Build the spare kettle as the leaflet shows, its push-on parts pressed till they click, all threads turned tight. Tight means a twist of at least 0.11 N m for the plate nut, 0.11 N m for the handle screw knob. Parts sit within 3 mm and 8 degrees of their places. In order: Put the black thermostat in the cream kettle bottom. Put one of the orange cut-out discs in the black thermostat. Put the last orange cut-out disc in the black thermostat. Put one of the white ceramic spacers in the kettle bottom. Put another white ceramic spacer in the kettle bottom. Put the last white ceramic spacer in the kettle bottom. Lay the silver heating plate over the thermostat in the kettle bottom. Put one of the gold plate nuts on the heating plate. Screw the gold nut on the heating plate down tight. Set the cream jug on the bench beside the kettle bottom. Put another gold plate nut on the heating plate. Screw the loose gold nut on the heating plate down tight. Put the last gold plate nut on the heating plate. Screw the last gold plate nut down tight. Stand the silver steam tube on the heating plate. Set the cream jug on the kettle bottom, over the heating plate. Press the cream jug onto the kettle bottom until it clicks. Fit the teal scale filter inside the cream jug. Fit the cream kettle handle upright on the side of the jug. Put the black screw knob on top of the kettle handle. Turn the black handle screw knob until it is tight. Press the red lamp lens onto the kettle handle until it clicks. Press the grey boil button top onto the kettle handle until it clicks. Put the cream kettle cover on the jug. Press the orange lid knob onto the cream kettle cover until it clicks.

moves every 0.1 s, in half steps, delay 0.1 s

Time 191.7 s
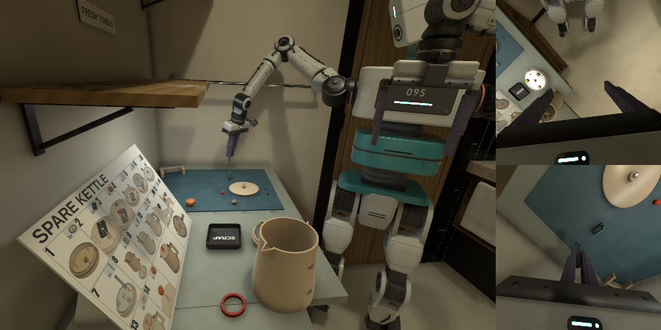C521 R485591526481597516438500422011e542471541 L591534380500600500591500460128e664483374

R541480390500462500500
R542482386498460498500e490504492
R544486386498460498500e482512493
R544488386498462500500e471516487
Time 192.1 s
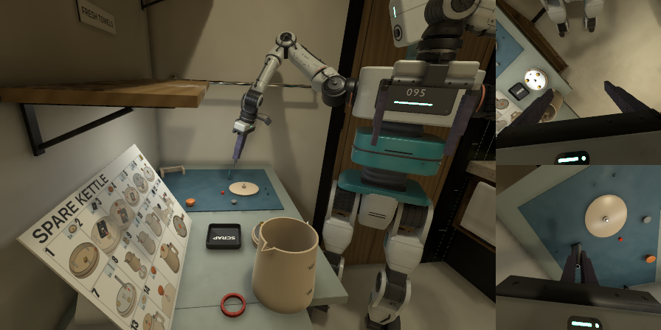C521 R494587502477597510463501407011e541469539 L591534380500600500591500460128e664483374

R544490386500462500500e459526482
R542492384500460498500
R542494384498460498500
R544496384498460500500
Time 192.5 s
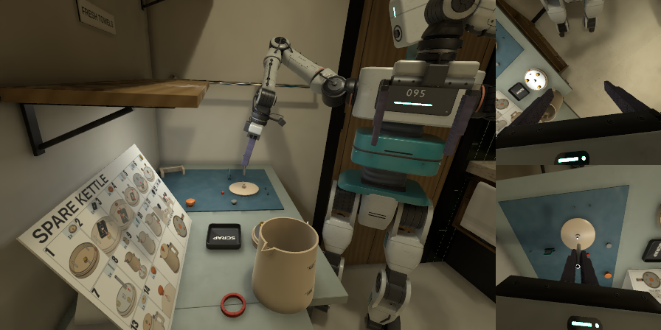C521 R503584477475597503491501400011e532475535 L591534380500600500591500460128e664483374

R544496384498460500500
R544498386498462500500
R544502386500462500500
R544504386500462500500
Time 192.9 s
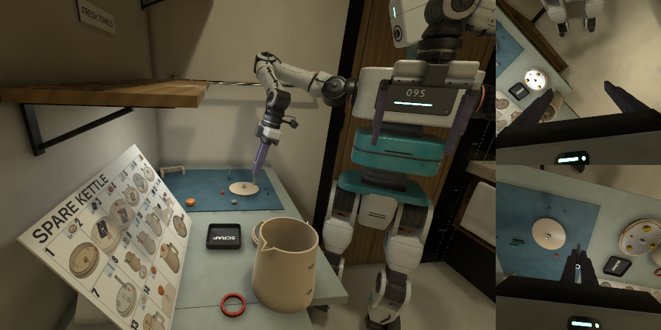C521 R513583452476597495521500402011e517492525 L591534380500600500591500460128e664483374

R543506388498462500500e470670409
R543508392498462500500
R543508394500464500500
R538520414500470500500
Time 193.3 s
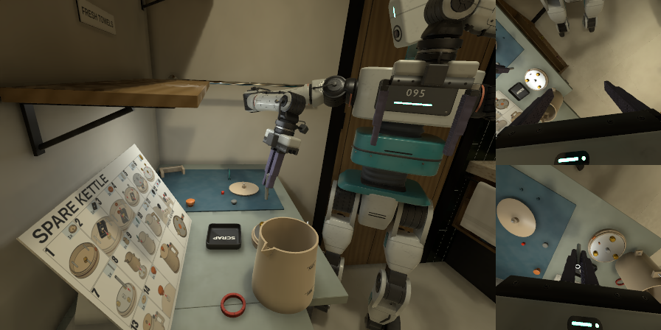C521 R522584428478597488548500412011e510528505 L591534380500600500591500460128e664483374

R527530439498476500500
R515532469498484500500
R506528490498490500500
R502518498
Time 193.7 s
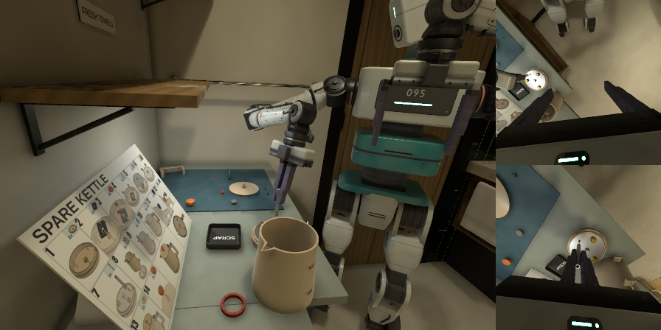C521 R528590414481597485563500423011e512540491 L591534380500600500591500460128e664483374

R500506500
hold
R500500500
hold
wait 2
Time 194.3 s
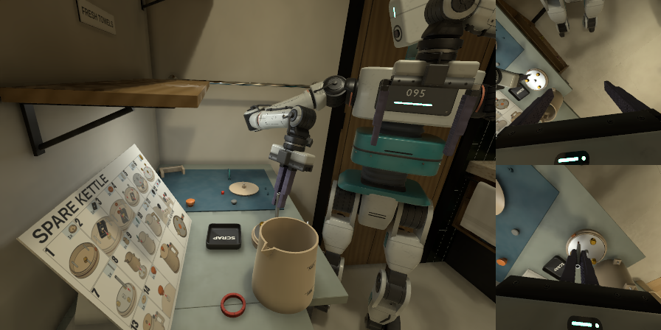C521 R528592413481597484565500424011e512540492 L591534380500600500591500460128e664483374

R498506500
R496510500
R498512502
R500514502
R500516500
